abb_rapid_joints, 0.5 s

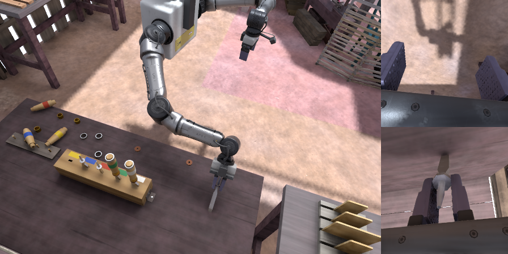R joints 60 51 -52 62 25 -88 83, 619 -628 83, 12 -66 -74, 98 18 0, 19. L joints 104 18 -85 103 105 -96 86, 448 3 277, 0 0 -100, 0 -100 0, 94. Torso joints 262. Base. Camera 678 -1064 983, -26 56 -79, 87 49 6
T_ROB_R: MoveAbsJ [59.9,50.7,-51.9,61.6,25.4,-87.7,83.2], vmax, fine, tool0;
T_ROB_R: g_MoveTo 19.4;
T_ROB_L: MoveAbsJ [103.7,18.3,-85.2,102.7,104.7,-95.8,85.7], vmax, fine, tool0;
T_ROB_L: g_MoveTo 94.0;
Set_torso [261.7];
Set_base [0.0,0.0,0.0];

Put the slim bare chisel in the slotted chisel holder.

T_ROB_R: MoveAbsJ [62.5,54.0,-46.7,62.0,36.1,-92.9,75.8], vmax, fine, tool0;
T_ROB_R: g_MoveTo 9.9;
T_ROB_L: MoveAbsJ [103.7,18.2,-85.2,102.8,104.8,-95.8,85.8], vmax, fine, tool0;
